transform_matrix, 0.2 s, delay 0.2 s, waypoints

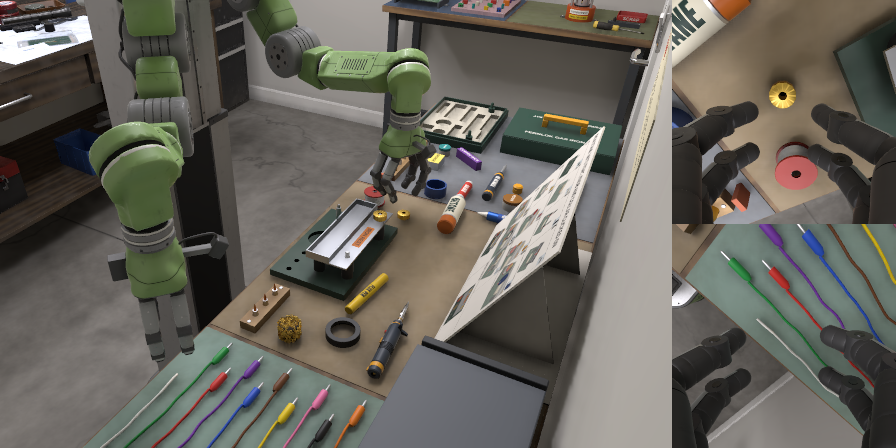R 320 -479 994, 0 0 -100, 75 -66 0, 56, tips 18 -36 147, 18 36 147, -18 36 147, -18 -36 146. L 390 129 923, 0 0 -100, -49 -87 0, 39, tips 18 28 147, 18 -27 147, -18 -28 147, -18 28 147. Base. Camera 792 -871 1551, -40 73 -56, 87 49 1
right matrix: 0.663 0.749 0.002 0.320 0.749 -0.663 0.002 -0.479 0.003 0.000 -1.000 0.994; gripper: 0.056; thumb: 0.018 -0.036 0.147; index: 0.018 0.036 0.147; middle: -0.018 0.036 0.147; ring: -0.018 -0.036 0.146
left matrix: 0.873 -0.489 0.003 0.390 -0.489 -0.873 -0.004 0.129 0.005 0.002 -1.000 0.923; gripper: 0.039; thumb: 0.018 0.028 0.147; index: 0.018 -0.027 0.147; middle: -0.018 -0.028 0.147; ring: -0.018 0.028 0.147
base: 0.000 0.000 0.000

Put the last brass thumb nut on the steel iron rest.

right matrix: 0.658 0.753 0.002 0.320 0.753 -0.658 0.001 -0.480 0.002 0.001 -1.000 0.993; gripper: 0.055; thumb: 0.018 -0.036 0.146; index: 0.018 0.035 0.146; middle: -0.018 0.036 0.146; ring: -0.018 -0.036 0.147
left matrix: 0.874 -0.485 0.004 0.390 -0.485 -0.874 -0.001 0.131 0.004 -0.001 -1.000 0.922; gripper: 0.040; thumb: 0.018 0.028 0.146; index: 0.018 -0.028 0.147
